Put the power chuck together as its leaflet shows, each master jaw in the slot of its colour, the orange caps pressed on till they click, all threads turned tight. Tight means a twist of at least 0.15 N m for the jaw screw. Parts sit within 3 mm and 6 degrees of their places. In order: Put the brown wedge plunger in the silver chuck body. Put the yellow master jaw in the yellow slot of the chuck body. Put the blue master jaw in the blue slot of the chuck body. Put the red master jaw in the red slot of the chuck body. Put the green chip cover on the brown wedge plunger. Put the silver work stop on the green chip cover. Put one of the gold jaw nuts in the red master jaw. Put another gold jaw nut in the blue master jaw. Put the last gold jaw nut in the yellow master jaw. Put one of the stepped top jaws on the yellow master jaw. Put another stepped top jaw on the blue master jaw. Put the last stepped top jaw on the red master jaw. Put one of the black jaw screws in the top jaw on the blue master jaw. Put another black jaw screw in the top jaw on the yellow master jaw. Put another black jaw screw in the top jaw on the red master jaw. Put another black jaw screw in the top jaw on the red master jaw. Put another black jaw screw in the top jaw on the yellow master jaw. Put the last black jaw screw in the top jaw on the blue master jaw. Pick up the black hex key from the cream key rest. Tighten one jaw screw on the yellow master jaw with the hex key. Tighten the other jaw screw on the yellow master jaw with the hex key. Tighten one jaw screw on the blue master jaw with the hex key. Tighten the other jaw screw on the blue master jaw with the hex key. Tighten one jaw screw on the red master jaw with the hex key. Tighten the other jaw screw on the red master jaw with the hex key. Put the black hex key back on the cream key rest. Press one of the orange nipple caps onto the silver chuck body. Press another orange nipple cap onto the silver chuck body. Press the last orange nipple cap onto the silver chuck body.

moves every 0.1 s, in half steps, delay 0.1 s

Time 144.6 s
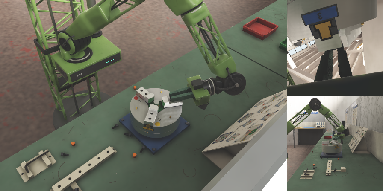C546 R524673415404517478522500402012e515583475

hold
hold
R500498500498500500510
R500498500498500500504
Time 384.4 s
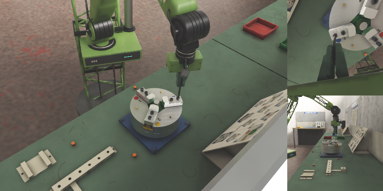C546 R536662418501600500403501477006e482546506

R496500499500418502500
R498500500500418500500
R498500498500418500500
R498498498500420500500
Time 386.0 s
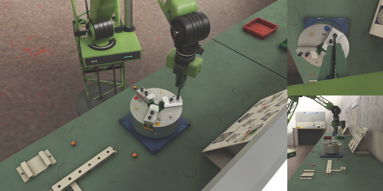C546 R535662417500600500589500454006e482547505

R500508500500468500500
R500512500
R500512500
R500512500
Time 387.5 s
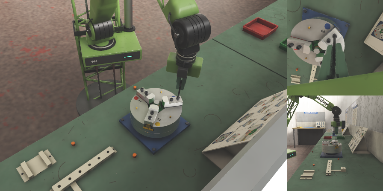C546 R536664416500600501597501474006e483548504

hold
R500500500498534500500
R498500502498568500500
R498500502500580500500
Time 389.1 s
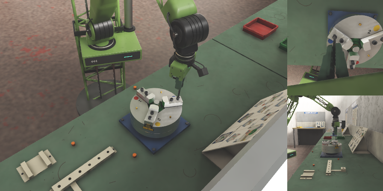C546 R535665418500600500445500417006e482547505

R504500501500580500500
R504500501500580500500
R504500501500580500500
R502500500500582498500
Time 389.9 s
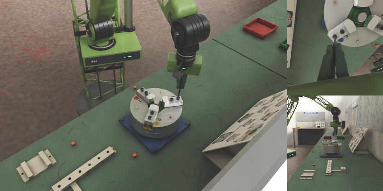C546 R536665418500600500402500522006e483547505

R502500498500580500500
R502500498500582500500
R500500498498582500500
R501500496498580500500
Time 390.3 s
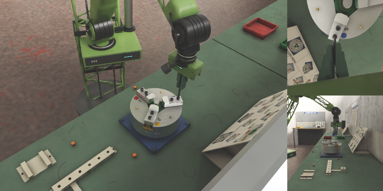C546 R537665418500600500432500574006e483548505

R501500496500580500500
R501500496500580500500
R499500496500580502500
R499500496500582502500
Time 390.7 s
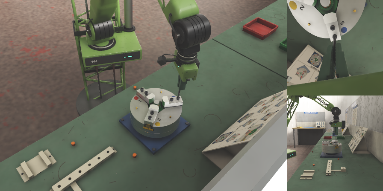C546 R537665417500600500486500599006e483548505

R499500496500582500500
R498500498498580500500
R498500498498580500500
R498500498500578502500
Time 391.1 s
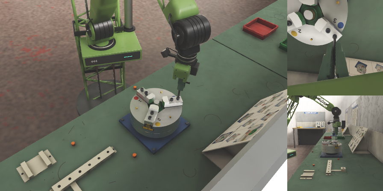C546 R537665417501600500545500590006e483548504

R498498498500548502500
R498494500500510500500
R500488500498492500500
R500484500500492500500
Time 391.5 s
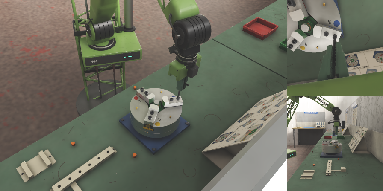C546 R536665417500600500572500569006e483548504

R502490500500472502500
R502496500500440500500
R502500502500422500500
R502500502500420500500
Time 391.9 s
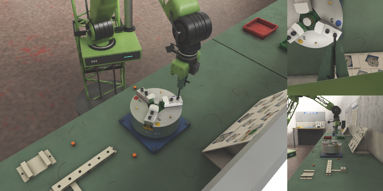C546 R537662417500600500554500584006e483547505

R502500502500420500500
R500500502500420500500
R500500502500420500500
R502500502500418500500
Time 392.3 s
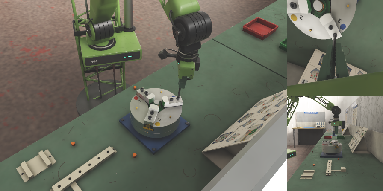C546 R537662417500600500497500600006e483547505

R499500504500418500500
R497500504500418500500
R498500502500420500500
R500500502500420500500
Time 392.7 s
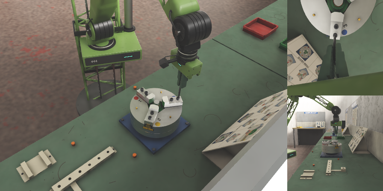C546 R537663418500600500440501580006e483547506

R498500502500418500500
R498498502500418500500
R498498502500418500500
R498500502500418502500
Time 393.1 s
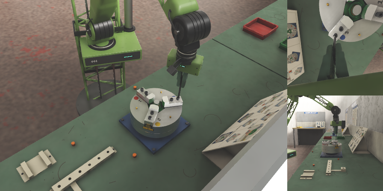C546 R536662418501600500405501532006e482547506

R496500499500420502500
R498500500500420500500
R496500499500418500500
R496500499500418500500
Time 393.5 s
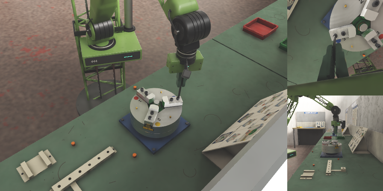C546 R536662418500600500404500473006e482547506

R498500500500420500500
R498500498500420500500
R498500498500418500500
R498500498500418500500
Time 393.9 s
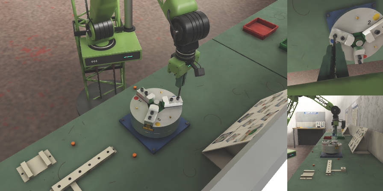C546 R535662418500600500436500423006e482547506

R498500498500418500500
R498498498500418500500
R500500498500420500500
R500500498500420500500
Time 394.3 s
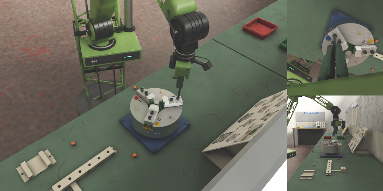C546 R535662417500600500493500400006e482547506

R501500496500418500500
R501500496500418500500
R500500498500418500500
R502500498498418500500
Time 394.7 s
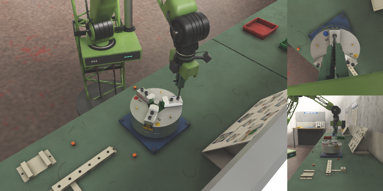C546 R535662417500600501551500414006e482547505

R503500496498420500500
R502500498500420500500
R502502498500432500500
R502508498500462500500
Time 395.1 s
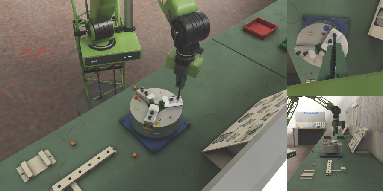C546 R535662416500600500591500458006e482547505

R500512500
R500514500
R500510500500500500500
R500512500
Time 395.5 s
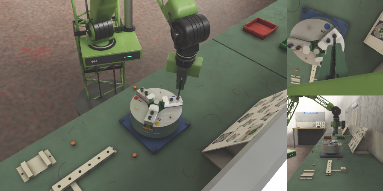C546 R536664416500600500596500474006e483548504

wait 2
R500508500
R500504500
R500504502
hold
R497504504
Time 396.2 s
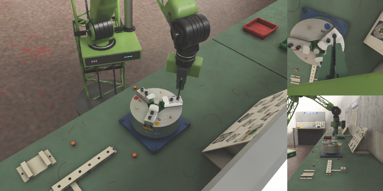C546 R536664416500600500597500474006e482548504

hold
R500502502
R500506500
hold
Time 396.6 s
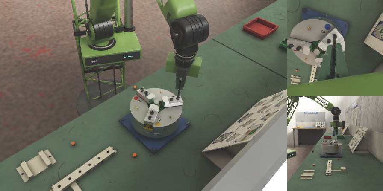C546 R535664417500600500597500474006e482548505

hold
R500502500500534500500
R498500500500568500500
R498500502500580500500
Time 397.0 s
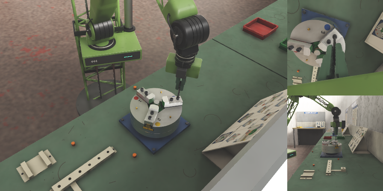C546 R535665417500600500594500465006e483548504

R498500502500580500500
R500500502500580500500
R500500502500580500500
R500500502500580500500
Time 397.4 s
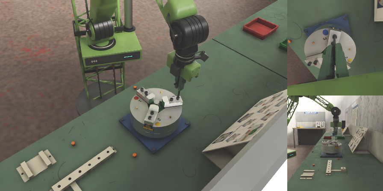C546 R535665417500600500558500418006e482548504

R499500504500580500500
R499500504500582500500
R502500502500582500500
R502500502500580498500
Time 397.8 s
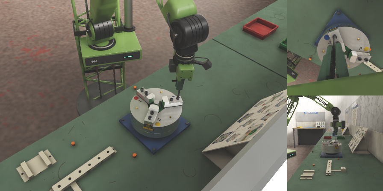C546 R535665417500600500501500400006e482547505

R502500502500580498500
R502500502500580498500
R502500502502580500500
R504500503500580500500
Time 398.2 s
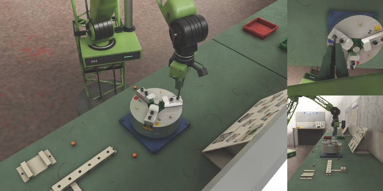C546 R535665418500600500444500417006e482547505

R504500503500582500500
R504500501500582500500
R504500501500580498500
R504500501500580498500
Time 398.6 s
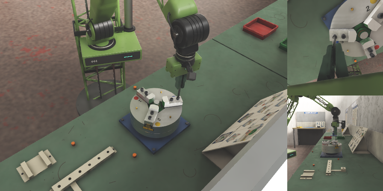C546 R535665418500600500407500463006e483547505

R502500500500580498500
R502500498500580500500
R502500498500582500500
R502500498500582500500
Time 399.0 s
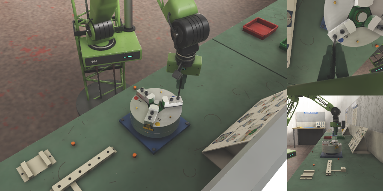C546 R536665418500600500402500522006e483547505

R502500498500580500500
R503500496500580500500
R503500496500580500500
R501500496498582500500
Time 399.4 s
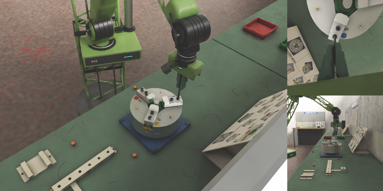C546 R537665418500600500432500574006e483548505

R500500498498582500500
R501500496498580500500
R501500496500580500500
R499500496500580500500
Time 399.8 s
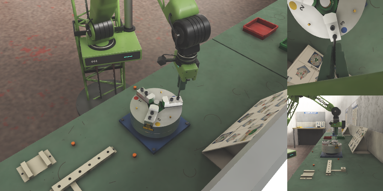C546 R537665417500600500486500599006e483548505

R498500498500580500500
R498500498498582502500
R498500498500582502500
R496500497500578500500
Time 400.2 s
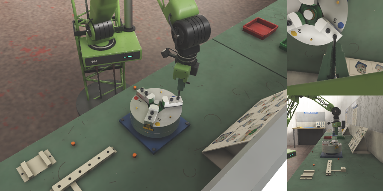C546 R537665417500600500545500589006e483548504

R498498498500546500500
R498494500500508502500
R500488500500492502500
R500484500500494500500
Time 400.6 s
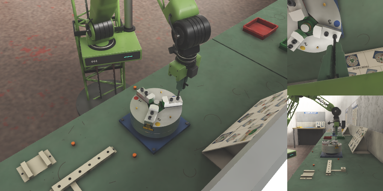C546 R536665416500600500572500569006e483548504

R502490500500472500500
R502498500500440500500
R502500502500422500500
R501498504500420500500
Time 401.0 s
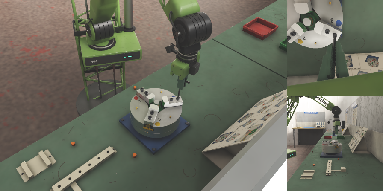C546 R537663417500600500554500584006e483548505

R501500504500420500500
R502500502500420500500
R500500502500418500500
R500500502500418500500
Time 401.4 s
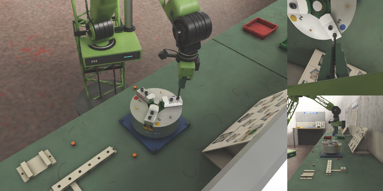C546 R537663417500600499497501600006e483547505

R499500504500420500500
R500500502502420500500
R498500502502418500500
R498500502500418500500
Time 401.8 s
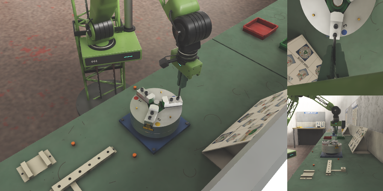C546 R537663418500600500441500581006e483547506

R497500504500420500500
R498498502500420500500
R498500500500418500500
R498500502500418500500
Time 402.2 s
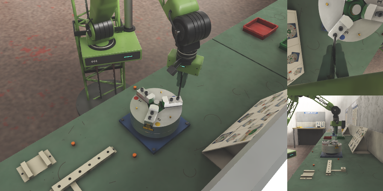C546 R536663418500600500405500533006e482547506

R498500502500418500500
R496500499500418500500
R496500499500420500500
R498500500500420500500
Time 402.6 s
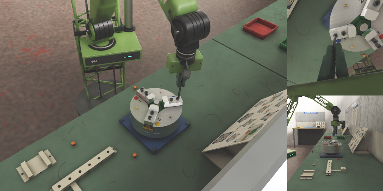C546 R536663418500600500404500472006e482547506

R498500500500418500500
R498500498500418500500
R498500498500418500500
R498500498500418500500
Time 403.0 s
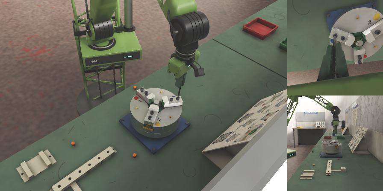C546 R535663418500600500437500422006e482547506

R498498498500420500500
R498500498500420500500
R498500498500418500500
R500500498500418500500
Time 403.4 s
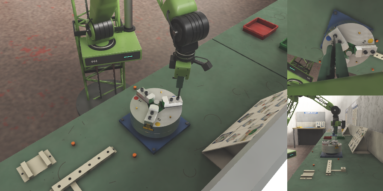C546 R535663418500600500492500400006e482547506

R501500496500420500500
R501500496500420500500
R501500496500418500500
R502500498498418500500
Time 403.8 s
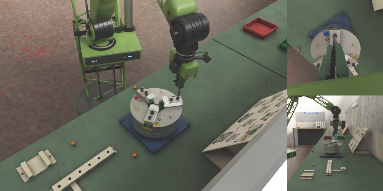C546 R535663417500600501550501414006e482547505

R502500498498418500500
R502498498500418500500
R502502498500432500500
R502508500500464500500
